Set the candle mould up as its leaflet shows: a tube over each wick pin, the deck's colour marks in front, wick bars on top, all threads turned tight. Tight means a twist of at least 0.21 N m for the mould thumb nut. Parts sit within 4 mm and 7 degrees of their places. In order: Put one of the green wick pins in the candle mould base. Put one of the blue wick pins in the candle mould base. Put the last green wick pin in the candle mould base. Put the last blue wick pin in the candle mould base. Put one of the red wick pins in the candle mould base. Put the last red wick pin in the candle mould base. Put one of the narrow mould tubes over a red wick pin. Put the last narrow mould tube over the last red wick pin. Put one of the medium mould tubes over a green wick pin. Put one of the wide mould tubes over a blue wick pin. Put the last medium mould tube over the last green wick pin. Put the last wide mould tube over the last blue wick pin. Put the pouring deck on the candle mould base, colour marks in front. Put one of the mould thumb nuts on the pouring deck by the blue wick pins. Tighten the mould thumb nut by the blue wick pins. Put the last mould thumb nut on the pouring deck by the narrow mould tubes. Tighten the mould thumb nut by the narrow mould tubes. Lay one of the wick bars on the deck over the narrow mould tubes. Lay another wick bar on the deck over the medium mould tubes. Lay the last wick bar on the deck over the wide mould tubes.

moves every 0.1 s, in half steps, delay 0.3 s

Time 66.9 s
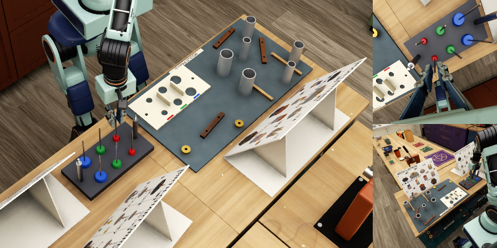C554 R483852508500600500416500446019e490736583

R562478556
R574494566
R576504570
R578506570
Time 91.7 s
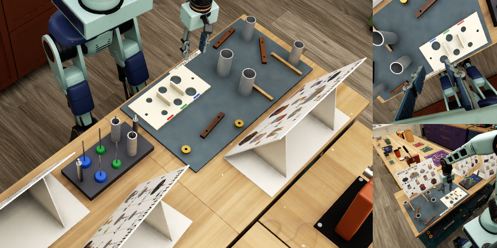C554 R541844573499600499416499446051e484725618

R574508584e539512529
R574508582e541516531
R574508580e541518529
R574508582e543520529
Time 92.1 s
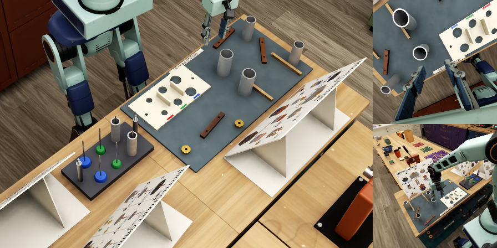C554 R557845591499600499416499446051e492727623

R574508584e543522533
R570510580e543526533
R566512576
R560512566
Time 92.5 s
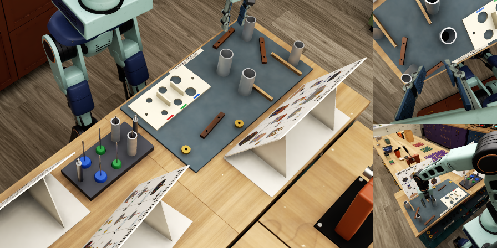C554 R573847608499600499416499446051e502732630

R547510553
R529508533502500498500
R514504516
hold
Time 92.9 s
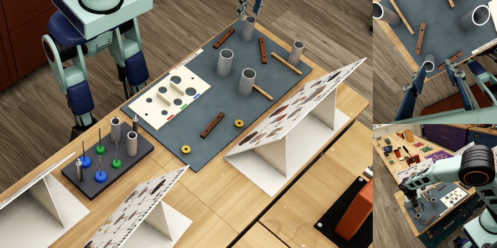C554 R585849623499600499416498446051e510738636

hold
hold
R500516496
R498534496
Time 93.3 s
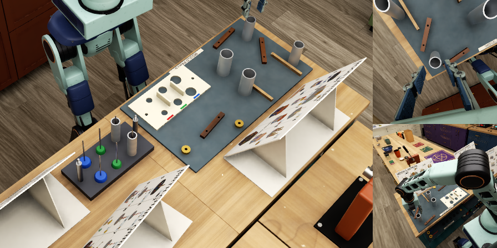C554 R587850625500600500416499446051e511739637

R498548498
R500552498
R500544500
R500534500
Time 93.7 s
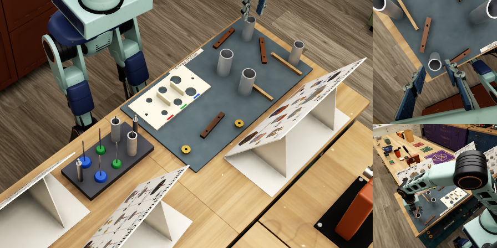C554 R587856624500600500416500446051e514740637

R500520500
R498512500
hold
R500502500
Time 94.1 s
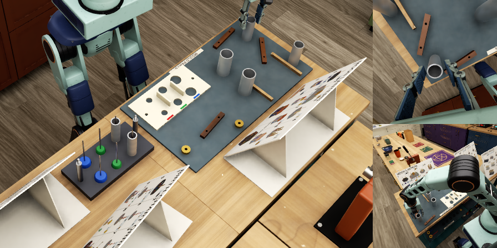C554 R587864624500600500416500446051e517743637

hold
R500500500502500500479
hold
R500500500500500500500
R500500500
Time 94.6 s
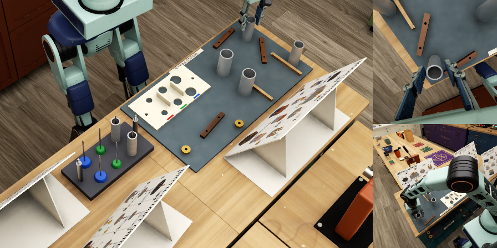C554 R587865624500600500416500446051e518743637

hold
hold
R500488500
R500468500
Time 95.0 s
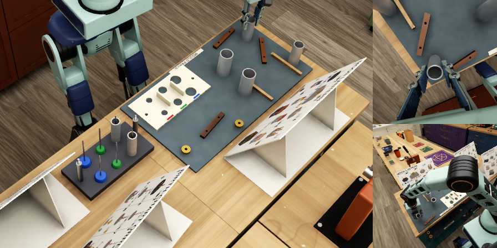C554 R587864624500600500416500446035e518743637

R500452500
R500450500
R500464500
hold
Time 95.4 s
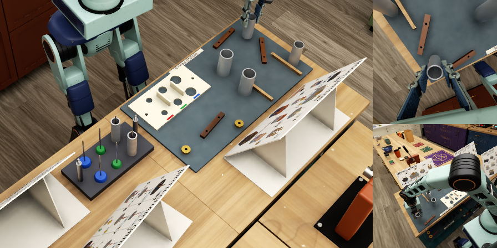C554 R587859624500600500416500446035e515741637

hold
hold
R500500500
R498498496
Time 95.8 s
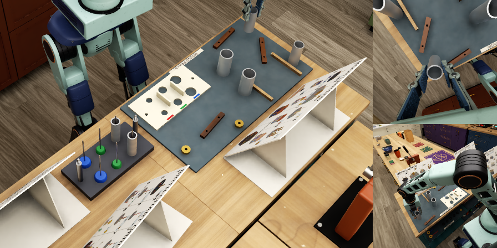C554 R587854624500600500416500446035e513739636

R486490484
R471478467500502500500e474482491
R453464449500504500500e460470483
R440458434500504502500e449464473
R436456426500504502500e445466468
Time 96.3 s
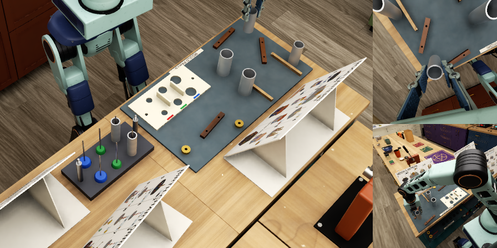C554 R585853622500600500416500446035e510737635

R434456426500504502500
R432456424498504502500
R432458424498504502500
R430466420500504502500
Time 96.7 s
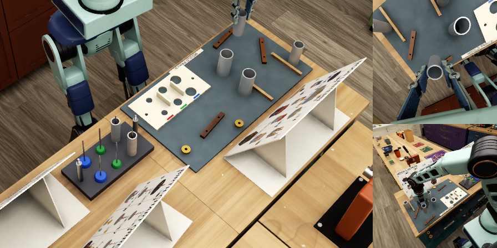C554 R572844608500600501414500449035e498730628

R430476420500506502500
R428482420
R426486418498504502500
R426490420498506500500
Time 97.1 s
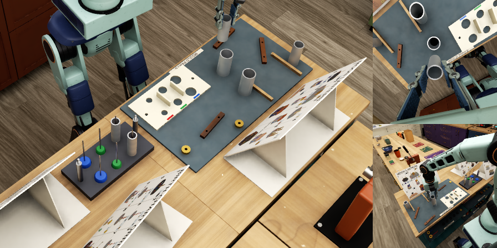C554 R557836591500600501412500452035e485725622

R426490418500506500500
R428490420500504502500
R428490420498504502500
R428490418498506502500
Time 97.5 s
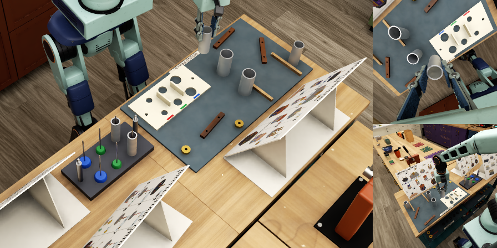C554 R541833573500600501411501455035e477723617

R428488420
R428490418500504502500
R426490420498506502500e518504489
R426490420498506502500e524506485
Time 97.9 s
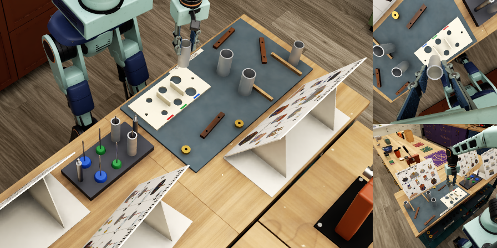C554 R525831556500600501409501458035e474723615

R428490420498504502500e529508477
R426490416500504500500e533512467
R426492418500504500500e535514461
R428492422498506502500e533518455
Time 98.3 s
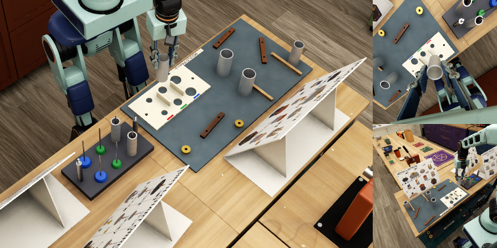C554 R509829539500600501408500462035e479724610

R426492418498506502500e532522447
R426496420e528524439
R428502422498504500500
R432508424498506500500
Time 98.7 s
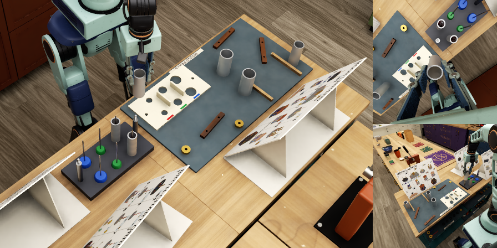C554 R494827521500600502406501465035e487729600

R436514430
R451516447498502502500
R467514463498502502500
R483506481
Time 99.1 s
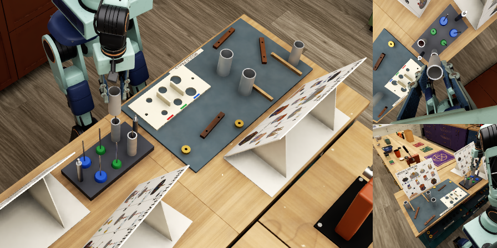C554 R478827503500600502405501469035e490735584

hold
hold
hold
R502524498
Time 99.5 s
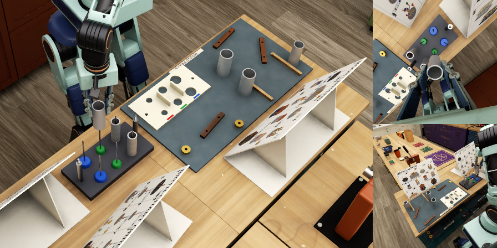C554 R472830496500600501405500469035e490738578

R502550498500502498500
R502570500
R500576500e517522478
R498580500
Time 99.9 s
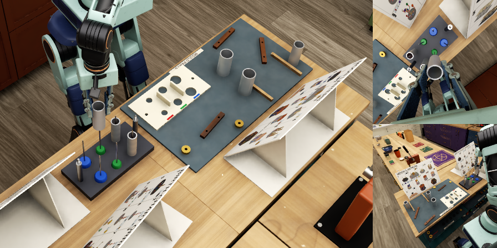C554 R472833497500600501405500470035e490739577

R500576500
R500558500
R500542502
R500528502
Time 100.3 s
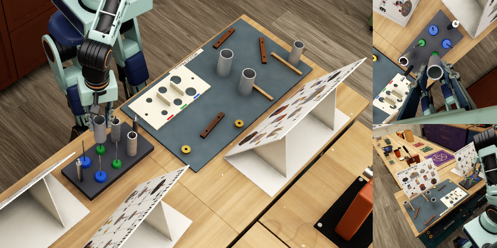C554 R472850496500600501405501470035e493744571

R500518500
R500516500
R500514500
R500510500
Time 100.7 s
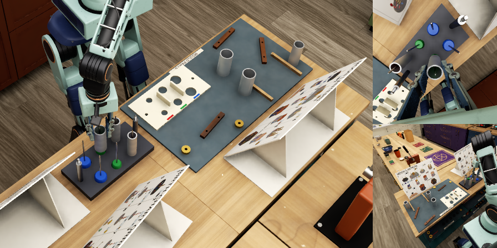C554 R472859496500600501405501470035e494747569

R500502500
hold
hold
R500500500500500500510
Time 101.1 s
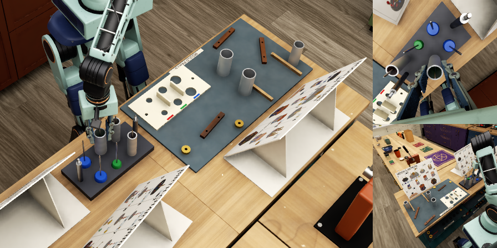C554 R472861496500600501405501470035e494747568

hold
hold
hold
R500496500
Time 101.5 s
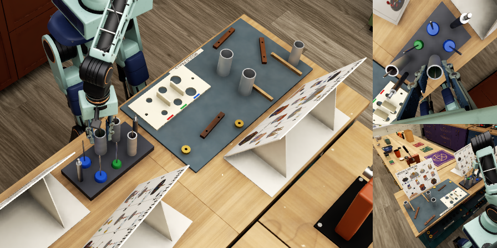C554 R472861496500600501405501470044e494747568

R500478500
R502454502500500500514
R506426504500498500500
R514414512e499468542
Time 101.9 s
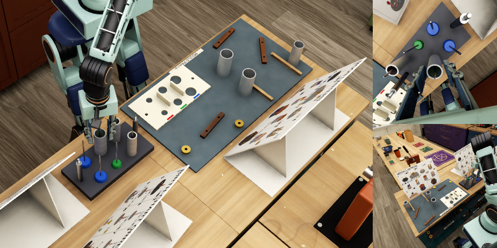C554 R472860496500600501405501470045e494747569

R529418527500496500500
R549436543500492500500
R562460558502490502500
R572478566502488500500
